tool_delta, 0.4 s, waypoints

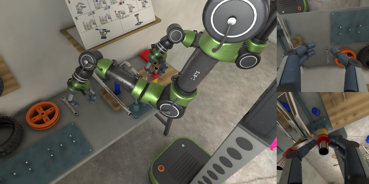R 115 727 740, 0 100 0, 95 0 32, 29, tips 0 -24 145, 12 22 147, -12 23 146. L -221 731 542, 0 100 0, -87 0 -48, 38, tips 0 28 145, 12 -27 147, -12 -27 147. Base. Camera 960, 3 77 64, 100 -4 0

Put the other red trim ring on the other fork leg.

R500500502500500500509t500496500i500504500m500504500 L500500500500500500501t500500500i500500500m500500500 B500500500
